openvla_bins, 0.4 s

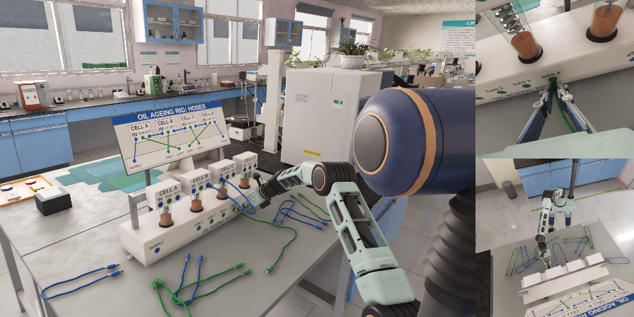R 12 224 1330, -54 49 68, 67 -24 70, 12. Base. Camera 727, 2 -94 -34

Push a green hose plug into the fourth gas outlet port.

119 124 135 131 127 131 0 128 128 128
